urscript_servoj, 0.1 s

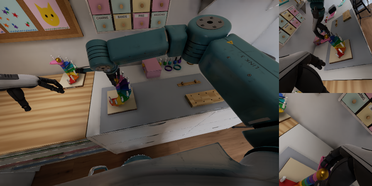R joints 103 4 -98 93 61 -90 104, 500 31 195, 0 0 -100, 97 -23 0, 35, tips 15 22 124, 24 72 125, 6 72 125. L joints 72 81 -56 118 104 -66 -21, 415 304 231, 0 0 -100, -58 82 0, 96, tips 15 12 123, 21 -106 124, 4 -106 125. Torso joints 339. Base. Head -12 52. Camera 130 -15 538, 60 -13 -79, -21 -98 0
servoj([1.8063, 0.0696, -1.7151, 1.6191, 1.0724, -1.5786, 1.8083]) # right
rq_move(161) # right
set_thumb([0.015, 0.022, 0.124]) # right
set_index([0.024, 0.072, 0.125]) # right
set_middle([0.006, 0.072, 0.125]) # right
servoj([1.2524, 1.4097, -0.9815, 2.0519, 1.8089, -1.1436, -0.3603]) # left
rq_move(0) # left
set_thumb([0.015, 0.012, 0.123]) # left
set_index([0.021, -0.106, 0.124]) # left
set_middle([0.004, -0.106, 0.125]) # left
set_torso([0.339])
set_base([0.000, 0.000, 0.0000])
set_head([-0.2092, 0.9061])

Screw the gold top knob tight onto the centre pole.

servoj([1.8172, 0.2308, -1.7096, 1.7467, 1.0530, -1.2795, 1.3818]) # right
rq_move(160) # right
set_thumb([0.015, 0.021, 0.124]) # right
set_middle([0.006, 0.073, 0.125]) # right
servoj([1.2626, 1.4109, -0.9743, 2.0537, 1.8146, -1.1550, -0.3560]) # left
set_torso([0.335])
set_base([0.000, 0.000, 0.0002])
set_head([-0.2079, 0.9053])
